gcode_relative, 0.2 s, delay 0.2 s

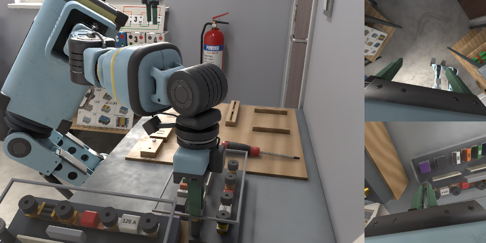R 205 -867 887, 0 -1 -100, 55 84 -1, 9. L 419 369 1045, 0 0 -100, 0 -100 0, 110. Base. Camera 31 -1338 1255, 28 88 -39, 95 -30 0

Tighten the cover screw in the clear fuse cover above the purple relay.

T1 G91 G1 X0.0 Y0.0 Z0.0 A0.1 B0.0 C-0.2 S0.2
